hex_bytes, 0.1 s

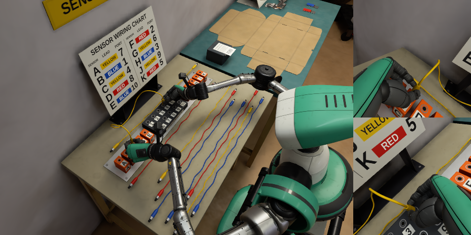R -47 878 818, -78 60 -17, -2 25 97, 0, tips 7 35 123, 16 55 125, 7 45 63, -10 43 56, -22 41 51. L -169 859 562, -31 60 74, 93 2 37, 0, tips 16 -37 124, 16 -58 126, 6 -45 63, -10 -43 56, -22 -42 51. Base. Camera 1805, 1 78 63, 100 -2 0

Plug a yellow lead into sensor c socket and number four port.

800800800800800800FFE80080E7FF8037F17F9800800800800800800800800800800800800800800800FFF800800800800800800800800800800800800800800800800800800
